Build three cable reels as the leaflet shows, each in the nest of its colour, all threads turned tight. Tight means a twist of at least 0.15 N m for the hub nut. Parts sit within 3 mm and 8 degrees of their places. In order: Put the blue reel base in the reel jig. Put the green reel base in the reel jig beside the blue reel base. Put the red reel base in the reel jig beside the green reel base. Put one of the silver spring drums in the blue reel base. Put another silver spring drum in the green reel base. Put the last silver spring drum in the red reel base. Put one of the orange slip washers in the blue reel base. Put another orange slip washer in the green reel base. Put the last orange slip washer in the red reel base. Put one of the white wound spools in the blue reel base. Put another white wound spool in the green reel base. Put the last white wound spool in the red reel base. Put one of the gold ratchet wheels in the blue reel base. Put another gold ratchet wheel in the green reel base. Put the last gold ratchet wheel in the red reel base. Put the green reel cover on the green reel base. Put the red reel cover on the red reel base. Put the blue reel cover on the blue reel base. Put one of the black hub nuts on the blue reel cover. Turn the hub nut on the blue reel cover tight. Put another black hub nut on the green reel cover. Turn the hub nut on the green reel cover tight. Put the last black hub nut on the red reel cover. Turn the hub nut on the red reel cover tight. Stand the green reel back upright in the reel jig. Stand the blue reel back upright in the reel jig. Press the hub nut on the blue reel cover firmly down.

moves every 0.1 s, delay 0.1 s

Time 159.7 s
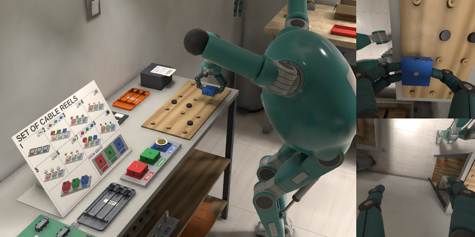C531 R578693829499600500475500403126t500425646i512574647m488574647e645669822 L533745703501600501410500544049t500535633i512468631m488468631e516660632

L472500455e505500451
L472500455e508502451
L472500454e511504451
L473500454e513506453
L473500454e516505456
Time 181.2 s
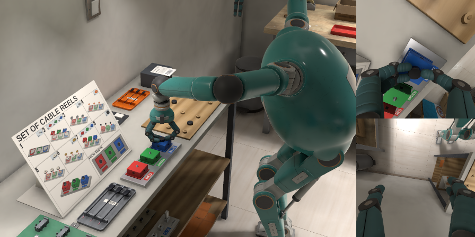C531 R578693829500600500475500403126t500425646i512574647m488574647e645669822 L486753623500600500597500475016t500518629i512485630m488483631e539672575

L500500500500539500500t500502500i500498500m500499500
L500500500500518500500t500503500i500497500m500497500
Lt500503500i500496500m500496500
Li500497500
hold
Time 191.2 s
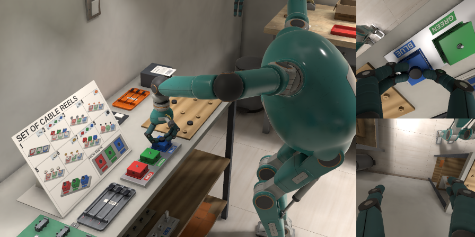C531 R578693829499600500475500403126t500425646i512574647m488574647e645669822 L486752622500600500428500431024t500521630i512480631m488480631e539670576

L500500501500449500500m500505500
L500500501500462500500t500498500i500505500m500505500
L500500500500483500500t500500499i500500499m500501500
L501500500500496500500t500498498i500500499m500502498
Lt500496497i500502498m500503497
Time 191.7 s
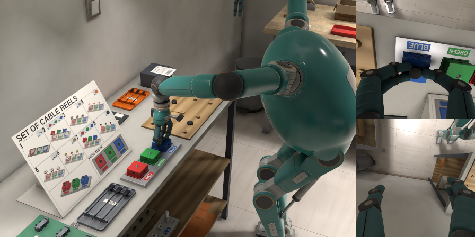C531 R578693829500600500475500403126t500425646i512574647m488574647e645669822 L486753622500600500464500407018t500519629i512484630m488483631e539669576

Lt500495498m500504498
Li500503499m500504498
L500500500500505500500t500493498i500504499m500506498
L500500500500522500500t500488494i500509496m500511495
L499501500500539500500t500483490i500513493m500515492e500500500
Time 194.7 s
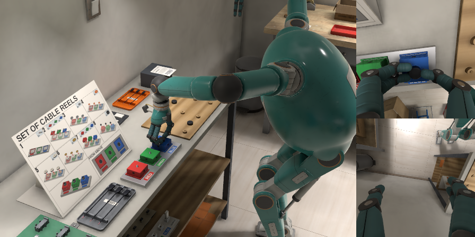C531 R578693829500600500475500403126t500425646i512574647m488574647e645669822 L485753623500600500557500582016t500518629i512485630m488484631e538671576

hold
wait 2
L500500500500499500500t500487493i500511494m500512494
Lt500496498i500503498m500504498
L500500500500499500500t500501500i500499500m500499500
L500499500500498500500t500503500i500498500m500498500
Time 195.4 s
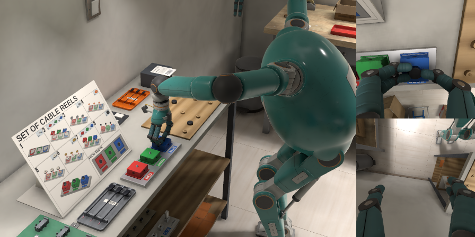C531 R578693829500600500475500403126t500425646i512574647m488574647e645669822 L485753623500600500555500584017t500518629i512485630m488483631e538671576

Lt500504500i500496500m500496500
L500500500t500504500i500495500m500496500
Lt500503500i500495501m500496500
hold
L500499501
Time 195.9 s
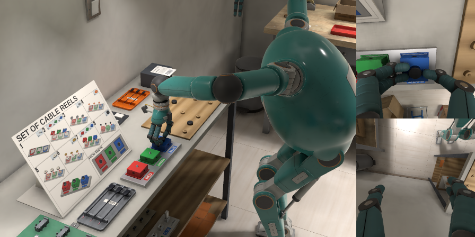C531 R578693829500600500475500403126t500425646i512574647m488574647e645669822 L485753623500600500553500584026t500523629i512480630m488478631e538671576

L501495505500499500500i500499500
L502491513500496500500i500499500
L504493529500491500500
L506498545501487500500m500502499
L507502557501485500500e475495530
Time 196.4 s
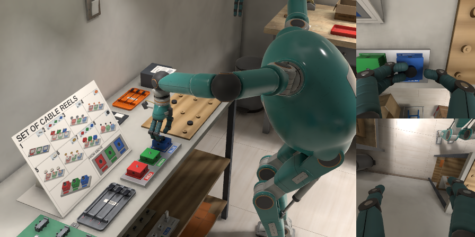C531 R578693828499600500475500403126t500425646i512574647m488574647e644669822 L487749630499600499545501589033t500523629i512478631m488469631e535670580

L506506565502485500500m500517499e472494537
L505511568503485499500m500527498e472498539
L505516565505485498500m500536495e474502540
L507513561507485498500m500547489e479501539
L508506557506484499500m500524492
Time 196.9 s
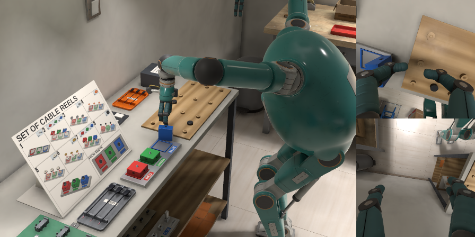C531 R578694829500600500475500403126t500425646i512574647m488574647e645669822 L490750662499600496515504599030t500523629i512478631m488474633e521667603

L509499556504484500500m500499500
L509500556502484500500m500491503
L508501556502484500500e490499547
L508501555501484500500e493500548
L507504551501484500500e495504547
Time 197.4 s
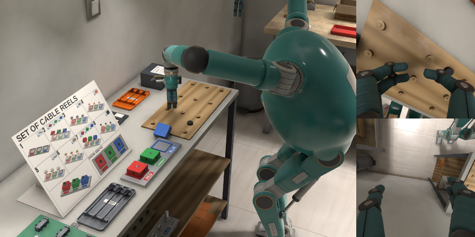C531 R578693829500600500475500403126t500425646i512574647m488574647e645669822 L494750692500600500485500599027t500523629i512478631m488479630e514667628

L507509545501486500500m500499500e498505541
L504513530501491500500
L502514515500496500500
L500509505
hold
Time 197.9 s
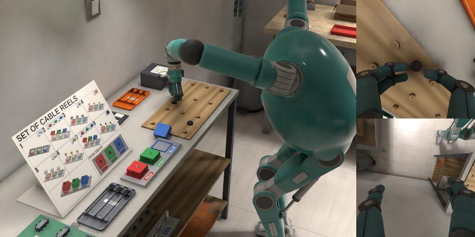C531 R578693829500600500475500403126t500425646i512574647m488574647e645669822 L496756709500600500467500594028t500523629i512478631m488478631e513670642

hold
hold
L500505499
L500510499
L500512499
L499510500t500495500i500504500m500504500
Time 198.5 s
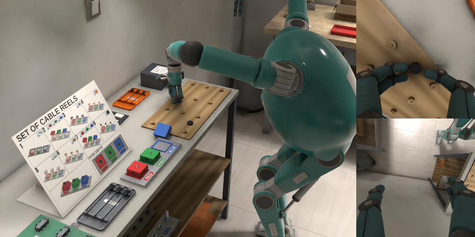C531 R578693829499600500475500403126t500425646i512574647m488574647e645669822 L496758709500600500468500595028t500523629i512478631m488478631e513672642

L500506500i500505500m500505500
L500503500t500495500i500505500m500505500
Lt500497500i500505500m500505500
Lt500502500i500505500m500501500
Lt500501499i500501499m500501499
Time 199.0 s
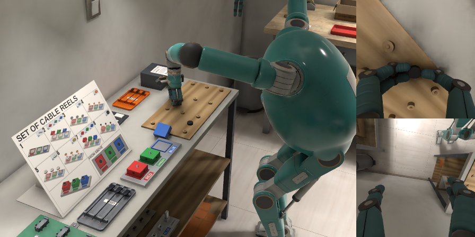C531 R578693829499600500475500403126t500425646i512574647m488574647e645669822 L496760708500600500467500595018t500519630i512483631m488483631e513673642

Lt500498498i500501498m500502498
Lt500495497i500501498m500503498
Lt500497499m500502500
L500498500t500497500i500502500m500503500
L500490499500499500500
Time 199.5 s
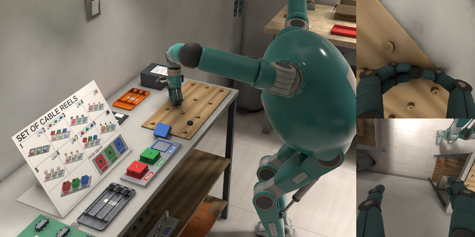C531 R578693829500600500475500403126t500425646i512574647m488574647e645669822 L496761709500600500468500595018t500519628i512484630m488483630e513673642

L499480495500498500500t500497499i500503500m500504499
L496474481500494500500t500496498
L493473467500490500500i500503499m500504498
L491481455501486500500
L489491448500483499500i500503499m500505498e507490455
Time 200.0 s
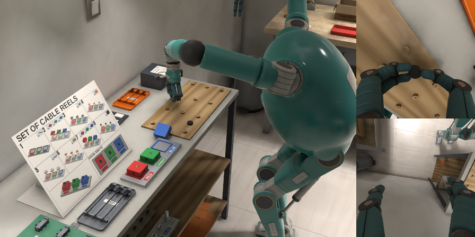C531 R578693829499600500475500403126t500425646i512574647m488574647e645669822 L494749699499600500457499590017t500518629i512485631m488484631e515666628

L488498445500483499500e509493456
L489500446500483500500i500504499
L489501445499482500500
L488500445499482500500t500496498
L489500445500483500500
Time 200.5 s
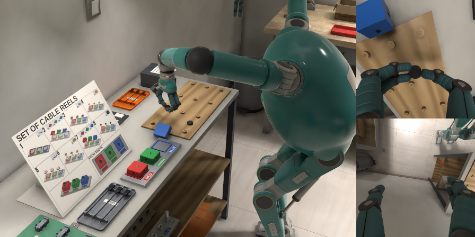C531 R578693829499600500475500403126t500425646i512574647m488574647e645669822 L488748666500600501428499569016t500518629i512485631m488484631e521664604

L489500445500483500500e518501464
L488500445499483500500i500504498
L488500446499483500500
L489500446500483500500
L489500445500482500500
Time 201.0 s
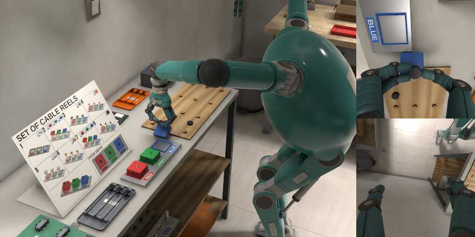C531 R578693829499600500475500403126t500425646i512574647m488574647e645669822 L483748639500600500411499545016t500518629i512485631m488484631e532666585

L489500445500482500500
L489501446499483499500e516504482
L489501449499484500500e514502486
L490501454500485500500
L493503466500489500500
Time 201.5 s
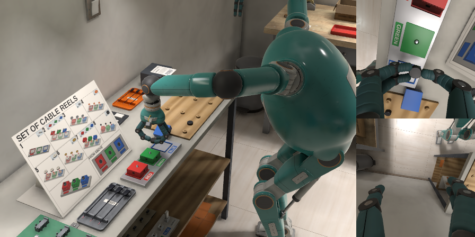C531 R578693829499600500475500403126t500425646i512574647m488574647e645669822 L476749608500600501401500512016t500518629i512486631m488484631e540669575

L495505478499490500500
L497503490499477500500
L499501497500462500500
L500500500500455500500
L500500500500453500500e501496501
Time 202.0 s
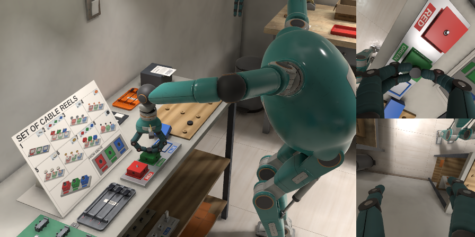C531 R578693829499600500475500403126t500425646i512574647m488574647e645669822 L475750602500600500408500461016t500518629i512486631m488484631e541670574

L500500501500453500500
L500499501500453500500
L500500500500453500500
L500500500500453500500
L500500500500453500500
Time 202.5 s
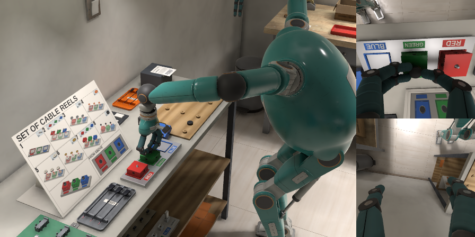C531 R578693829500600500475500403126t500425646i512574647m488574647e645669822 L475750602500600500471500404016t500518629i512486631m488484631e541669575

L500500500500453500500
L500500500500453500500
L500500500500453500500
L500500500500453500500
L500500500500456501500
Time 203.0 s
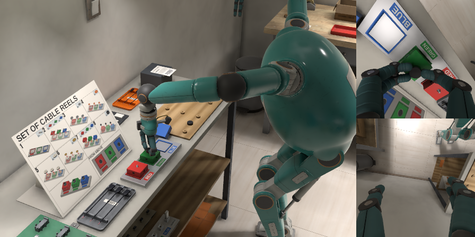C531 R578693829500600500475500403126t500425646i512574647m488574647e645669822 L475750602500600500548500412016t500518629i512486631m488484631e541670575

L500500500500472501500t500496499m500506497
L500500500501490500500
hold
hold
L501502501
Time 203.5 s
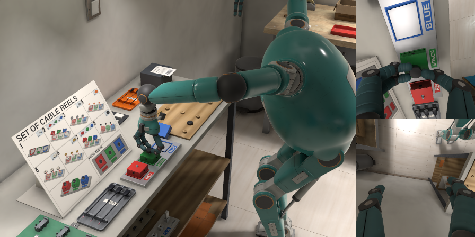C531 R578693829500600500475500403126t500425646i512574647m488574647e645669822 L475750602500600501574501433016t500518629i512486631m488484631e541670575

L501503501499500500500
L501504500
L501504500
L500505500
L500504499t500495498
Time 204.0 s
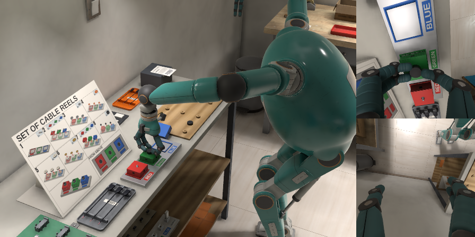C531 R578693829499600500475500403126t500425646i512574647m488574647e645669822 L476751603500600500574500433016t500519629i512486630m488485630e541670575

hold
hold
L500504499500521499500e499498502
L500504500500543499500
L500504500500552500500
L500504500500553500500
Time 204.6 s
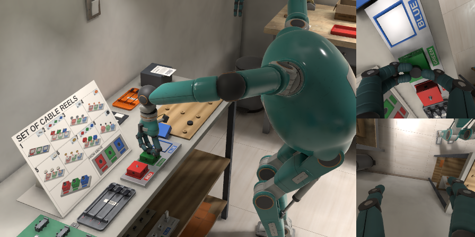C531 R578693829500600500475500403126t500425646i512574647m488574647e645669822 L476752603500600500542500409016t500519629i512486630m488485630e541670575

L500504501500553500500
L500505501499553499500e499500501
L500505501499553499500e497501502
L500504501500553499500e499500501
L501504502500553500500
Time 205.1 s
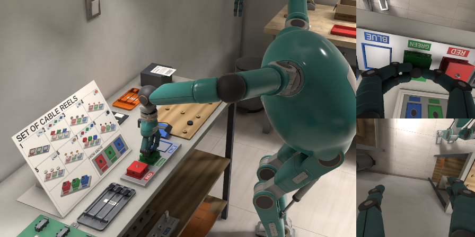C531 R578693829499600500475500403126t500425646i512574647m488574647e645669822 L476752603500600500441500419016t500519629i512486630m488485629e540671575

L501504502500553500500
L501504502500553499500
L501504502499554499500
L502504502499554500500
L502504502500553500500e500500500
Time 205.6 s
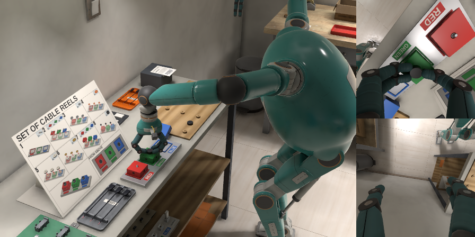C531 R578693829499600500475500403126t500425646i512574647m488574647e645669822 L476752603500600500400500494016t500519629i512486630m488485629e541672574

L503504502500553499500e499499501
L503504502500553499500m500504500
L503504502499554499500
L503504501499554500500
L503504501500553499500
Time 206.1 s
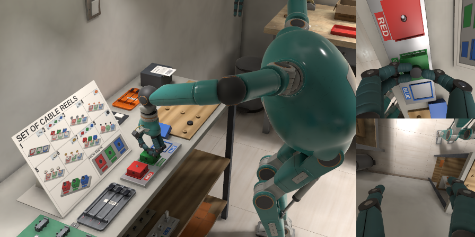C531 R578693829500600500475500403126t500425646i512574647m488574647e645669822 L476752603500600500447500585016t500519629i512484630m488487630e541672574

L502503499500553499500e501501499
L502503499500553500500
L502503499500553500500
L502503499500553499500
L501502499500553499500e500498501
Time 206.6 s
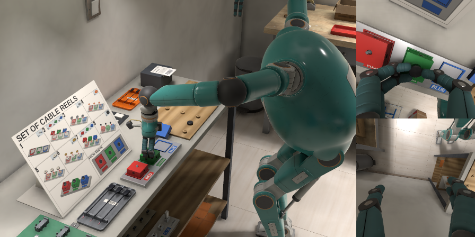C531 R578693829499600500475500403126t500425646i512574647m488574647e645669822 L476752602500600500540500591016t500519629i512484631m488487630e541673573

L501503500500553500500
L501503500500553500500
L501503500500553499500
L501503500499553499500t500496498m500502499
L501503500499553500500t500499500i500502500m500501500
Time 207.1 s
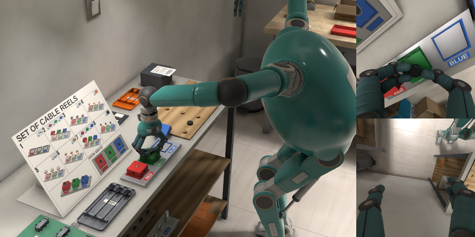C531 R578693829499600500475500403126t500425646i512574647m488574647e645669822 L476752602500600500596500528016t500518629i512484631m488486630e541674573

L501502500500550499500t500501500i500499500m500499500e500498501
L501502500500532499500t500503500i500498500m500498500
Lt500504500i500497500m500497500
Lt500504500i500497500m500497500
Li500497500m500497500
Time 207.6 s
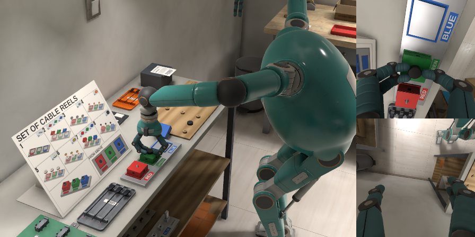C531 R578693829500600500475500403126t500425646i512574647m488574647e645669822 L476753602500600500596500472022t500521629i512481630m488483630e541673573

L500501500500497500500i500497500
L500501500500479500500m500498500
L500500500500459500500i500498501
L501500500500450500500i500498501
L501500500500448500500
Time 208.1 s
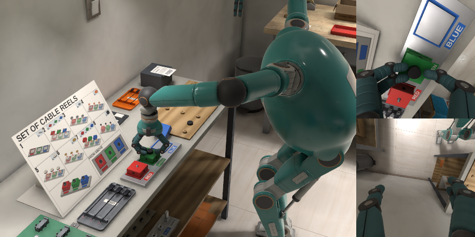C531 R578693829499600500475500403126t500425646i512574647m488574647e645669822 L476753602500600500599500511026t500523629i512479630m488481630e541673573

L500500500500447500500m500501500
L500500500500447500500t500499500i500499501e500497501
L500500501500448501500
L500500501500448501500
L500500501501448500500i500501500m500498500
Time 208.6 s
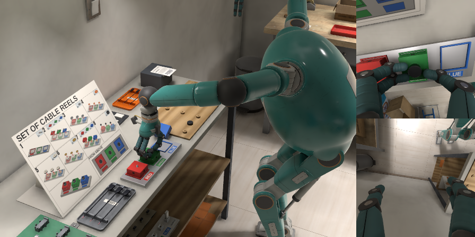C531 R578693829499600500475500403126t500425646i512574647m488574647e645669822 L476753603500600500547500589026t500523629i512478631m488481630e541673573

L500500500501448500500
L499500500500448500500e499497502
L499500500500448500500i500501500
L499500501500447500500
L500500500500447500500
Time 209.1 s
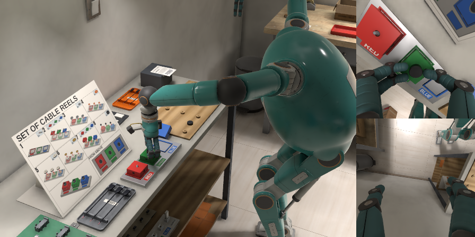C531 R578693829500600500475500403126t500425646i512574647m488574647e645669822 L476753603500600500453500588026t500523629i512479631m488479630e541672574

L500500500500448500500e499497502
L500500500500448500500
L499499500500448500500t500499500
L499500499500448500500
L500500500500448500500
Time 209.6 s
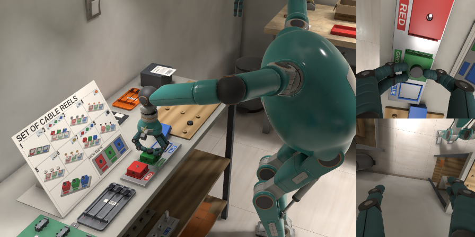C531 R578693829500600500475500403126t500425646i512574647m488574647e645669822 L476752603500600500401500511026t500522629i512479631m488479630e541672574

L500500500500448501500e500497501
L500500500500447501500
L501499500501447500500
L501500499501448500500
L501500499500448500500
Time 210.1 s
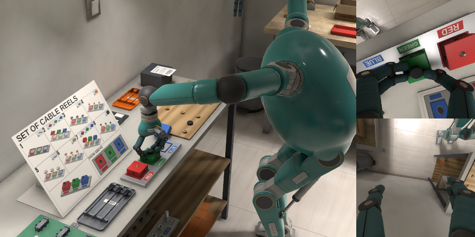C531 R578693829499600500475500403126t500425646i512574647m488574647e645669822 L476752603500600500443500418025t500522629i512479631m488479630e541671574

L500500500500448500500e499496502
L500499500500448500500
L500499500500448500500
L501501500500448500500t500496500i500505500m500504500
L500500501500448500500t500495500m500505500
